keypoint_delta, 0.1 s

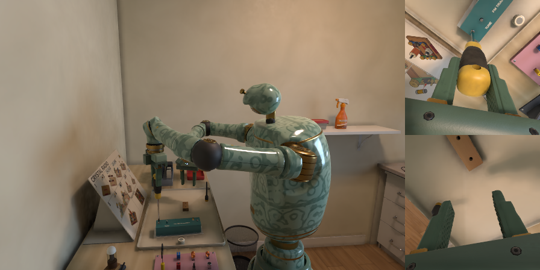R -70 490 1200, 0 100 0, -97 0 24, 48. L -178 376 932, 0 100 0, 53 0 -85, 31. Base. Camera 605, 0 20 98, 100 0 0

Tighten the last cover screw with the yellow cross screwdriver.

R500500500 L501499499513501521489501477
